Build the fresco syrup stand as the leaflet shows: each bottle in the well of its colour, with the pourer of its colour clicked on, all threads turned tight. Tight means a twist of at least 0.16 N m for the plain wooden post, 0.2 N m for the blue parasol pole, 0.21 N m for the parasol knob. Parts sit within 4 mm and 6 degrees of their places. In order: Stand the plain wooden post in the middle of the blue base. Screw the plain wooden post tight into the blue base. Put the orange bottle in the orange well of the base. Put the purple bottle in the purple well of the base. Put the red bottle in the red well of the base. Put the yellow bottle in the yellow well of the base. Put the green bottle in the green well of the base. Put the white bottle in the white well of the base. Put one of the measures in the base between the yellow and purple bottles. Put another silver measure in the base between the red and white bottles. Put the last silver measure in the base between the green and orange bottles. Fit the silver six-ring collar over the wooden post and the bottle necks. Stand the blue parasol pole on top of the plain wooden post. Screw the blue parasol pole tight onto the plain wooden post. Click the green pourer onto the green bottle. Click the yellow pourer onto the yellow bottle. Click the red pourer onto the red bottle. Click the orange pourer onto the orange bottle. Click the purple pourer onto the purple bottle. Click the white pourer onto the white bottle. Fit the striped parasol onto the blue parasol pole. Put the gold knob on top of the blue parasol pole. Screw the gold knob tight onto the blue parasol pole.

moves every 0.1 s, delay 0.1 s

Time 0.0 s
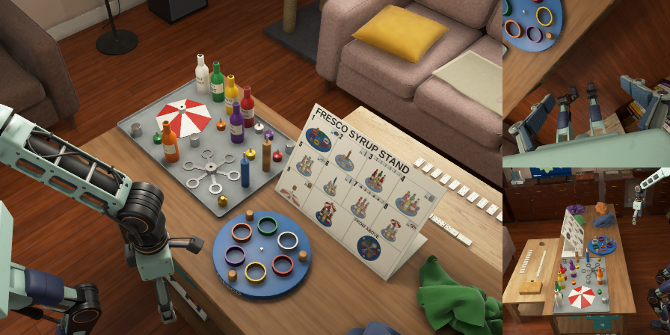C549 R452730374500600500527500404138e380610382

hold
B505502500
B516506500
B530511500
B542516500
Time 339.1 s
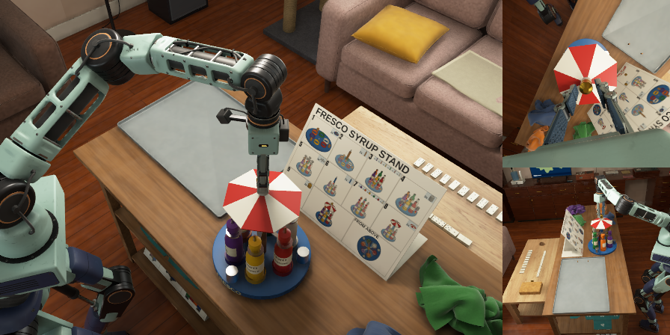C549 R503708430500600500495500600041e424652465

R500499500500449500500
R500499500500447500500e496488495
R500500500499447500500
R500501500499447500500
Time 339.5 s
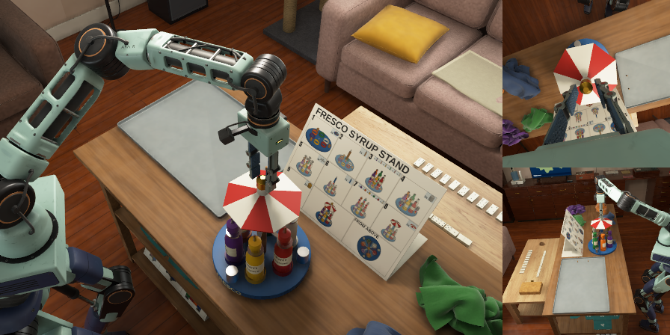C549 R503708430500600499428500569041e422647463

R500500500500447500500e496487492
R500499499500447500500
R500500500500447501500
R500500500500447501500e497488491
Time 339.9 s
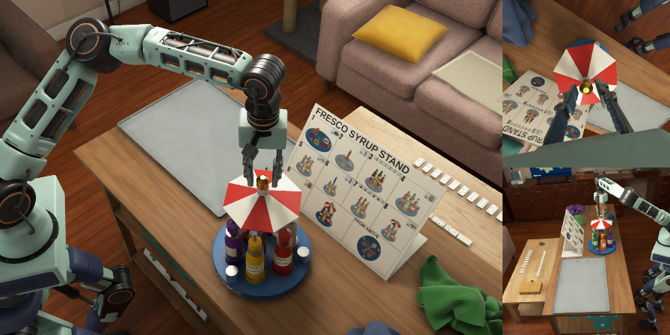C549 R503708430500600499401500484041e420639458

R501500500500448500500
R500500501500448500500
R499499500500448500500e497488490
R500499500500447500500
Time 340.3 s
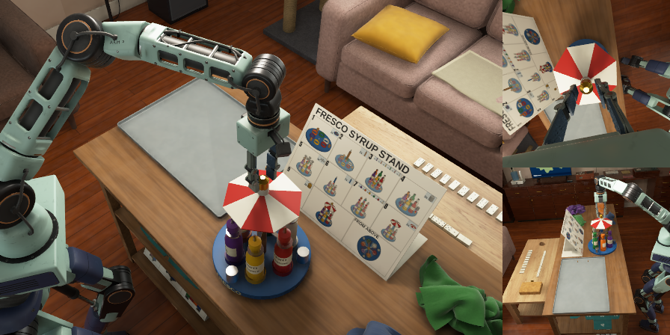C549 R503708430500600499435499424041e419635454

R501500500500448500500
R500500500500447500500e498490488
R500500499500448500500
R500500500499448500500
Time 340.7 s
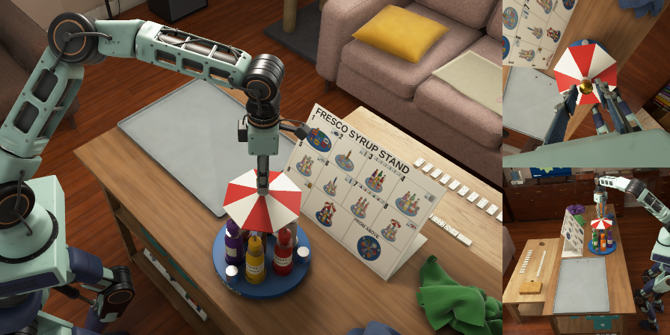C549 R503708430500600500519500402041e417629448

R500499500499447500500
R499500500500448501500e499492488
R500500500500447500500
R501500500500447500500
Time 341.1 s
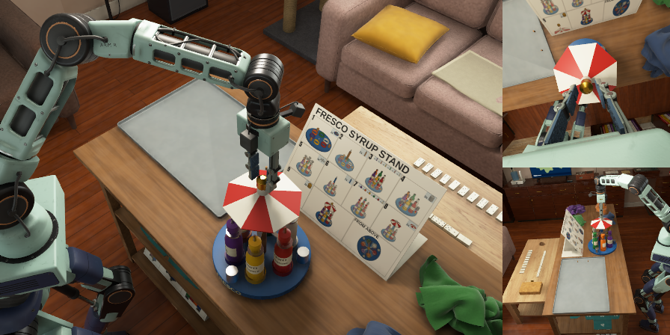C549 R503708430500600499578500437041e417626443

R500499500500448500500e500494488
R500500500500448500500
R500501500499447500500
R500499499499451500500
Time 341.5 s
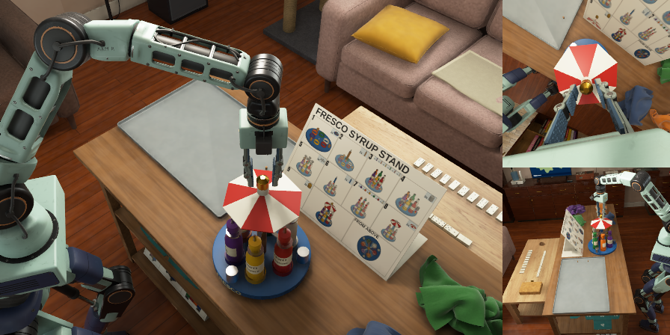C549 R503708430500600499599500513041e417623437

R500499500500470500500
hold
R500501500500499500500
R500500500500500500460
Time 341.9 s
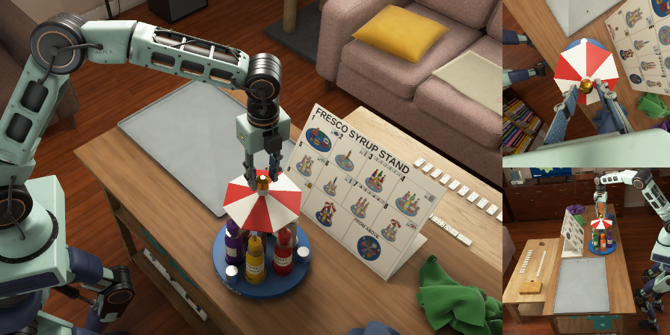C549 R503708430500600499588500548041e417621433

R500500500500500500460
R500500500500501500460
R500500500500501500465
hold
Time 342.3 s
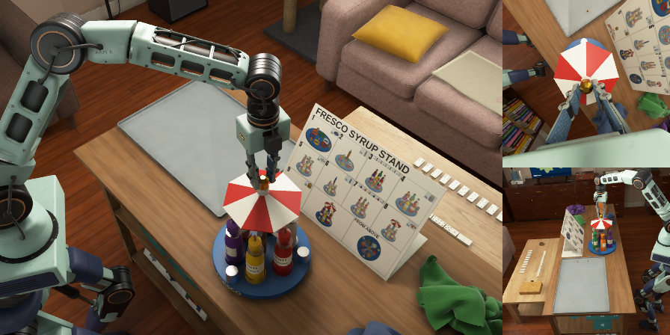C549 R503708430500600499588500548028e417621433

hold
hold
R500502500
R500503500500503500500e501503505
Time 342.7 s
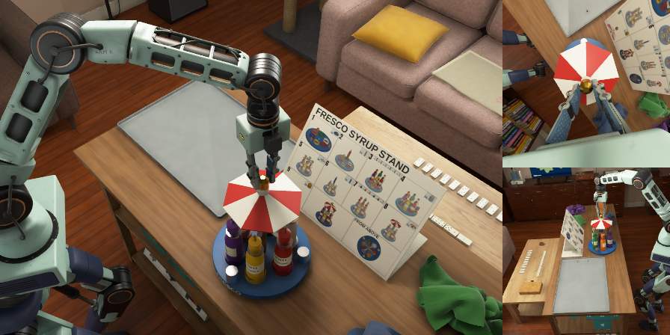C549 R503708430500600499588500548027e417621433

R500503500500522500500e501504509
R500503501500542500500
R500503500500552500500
R500503500500553500500e501508515
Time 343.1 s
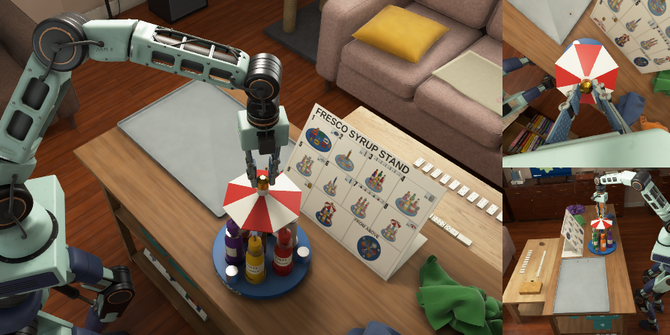C549 R503708430500600499600500508027e417622436

R500503501500553500500
R500503501500554500500
R500503500500554500500e501510515
R500503500500554499500
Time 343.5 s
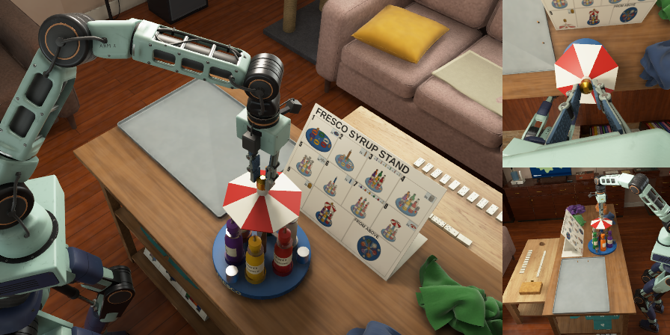C549 R503708430500600499574500433027e417625442

R500503501500553499500e501510516
R501503500500554500500
R501503500500553500500
R500503500500553500500e502513515
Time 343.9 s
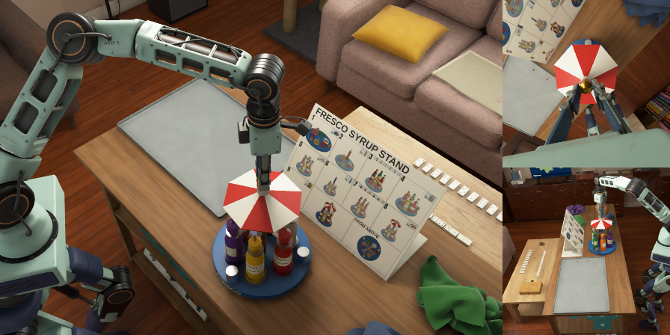C549 R503708430500600499503499400027e418629448

R500503500500553500500
R500503501500554500500
R500503500500554499500e502514514
R500503500500554499500
